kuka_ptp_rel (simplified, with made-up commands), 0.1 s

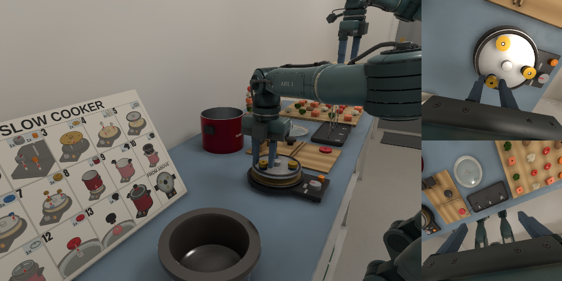R joints 111 27 -87 99 -69 99 -106, 415 -73 286, 0 0 -100, 0 -100 0, 110. L joints 79 76 -87 101 85 -83 -53, 422 418 74, 1 1 -100, -98 -20 -1, 31. Torso joints 413. Base. Camera 73 949 399, 66 -64 -38, -71 -70 -4

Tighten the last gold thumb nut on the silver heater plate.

R: PTP_REL {A1 -0.09, A2 0.05, A3 -0.05, A4 0.09, A5 -0.08, A6 -0.09, A7 0.01}
L: PTP_REL {A1 2.28, A2 -0.26, A3 -2.88, A4 -0.28, A5 0.43, A6 0.26, A7 12.35}
SET_torso({t1 0.9})
